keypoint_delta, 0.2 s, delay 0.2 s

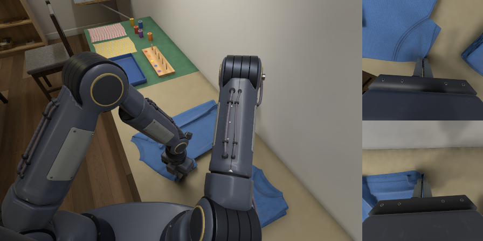R 244 753 613, 17 98 6, 48 -3 -88, 3. L -21 729 361, 4 100 -2, 83 -4 -56, 3. Base. Camera 1559, -1 75 66, 100 2 0

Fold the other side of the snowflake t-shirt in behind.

R494490509508500490503499498 L485475523504498492514500491 B500500500
